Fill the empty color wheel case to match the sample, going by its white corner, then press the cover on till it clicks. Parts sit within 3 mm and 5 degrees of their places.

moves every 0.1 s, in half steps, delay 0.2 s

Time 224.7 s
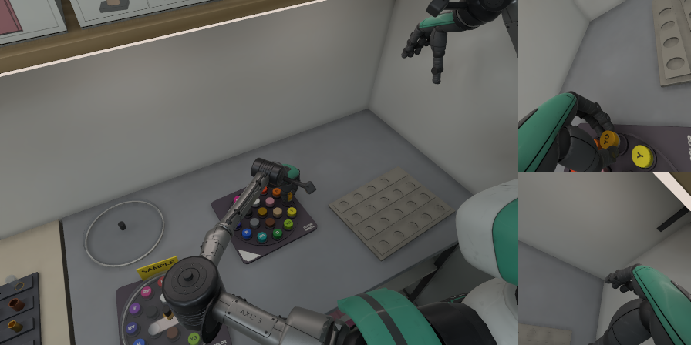C547 R589598424500600500477500597096t515488623i521606624m504606625r487607622l472604602e645612376 L517694407500600500453500412019t515470624i524437625m507437625r490457556l478458551e469637310

L500514500
L500510500
L500508500
L500508500t501487496i499505498m499506497
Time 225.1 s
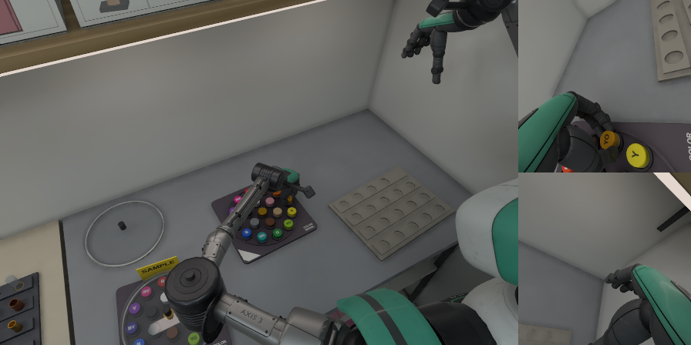C547 R589598424500600500477500597096t515488623i521606624m504606625r487607622l472604602e645612376 L517697407500600501453501412019t515471624i524438625m506437625r490457556l478458551e469638310

Lt500496499i500502499m500502499
Lt500501500i500499500m500499500
Lt500501500i500498500m501498500
Lt500501500i500498501m500497501
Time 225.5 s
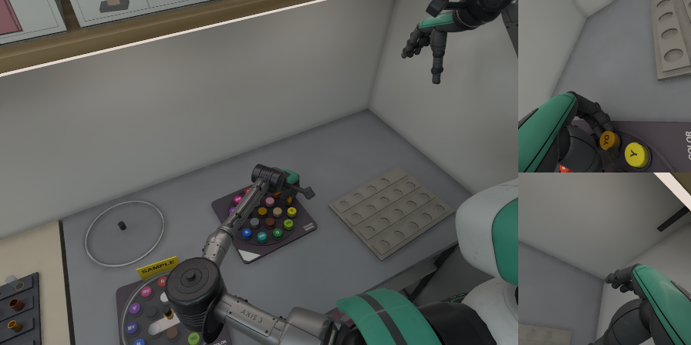C547 R589598424500600500477500597096t515488623i521606624m504606625r487607622l472604602e645613376 L517698407500600501453500412021t515472624i524437625m506437625r490457556l478458551e469639310

Lt500502500i500497500m500497500
Lt500504500i500495500m500494500r500501501l500501501
Lm500493500r500501502l501503503
Lt500501500m500496500r500502506l500501504
